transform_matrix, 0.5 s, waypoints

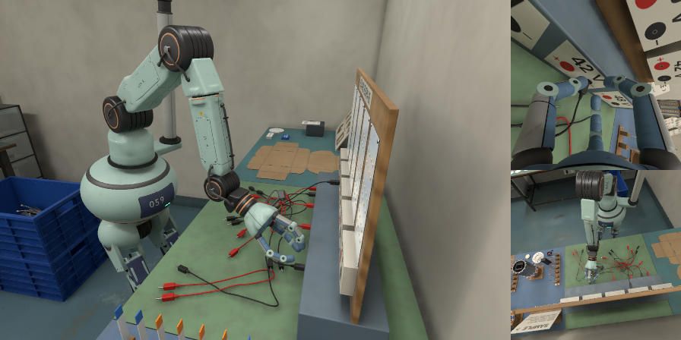R 612 -14 87, 87 5 -49, 29 -85 43, 29, tips 0 -23 146, 19 11 146, -20 12 147. Base. Camera 860 -543 556, -52 75 -40, 82 57 -1
matrix: 0.401 0.292 0.868 0.612 0.517 -0.855 0.049 -0.014 0.757 0.429 -0.493 0.087; gripper: 0.029; thumb: 0.000 -0.023 0.146; index: 0.019 0.011 0.146; middle: -0.020 0.012 0.147
base: 0.000 0.000 0.000

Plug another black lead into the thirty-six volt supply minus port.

matrix: 0.605 -0.011 0.796 0.588 0.320 -0.912 -0.255 0.012 0.729 0.409 -0.549 0.106; gripper: 0.023; thumb: 0.000 -0.019 0.147; index: 0.017 0.010 0.147; middle: -0.017 0.010 0.147
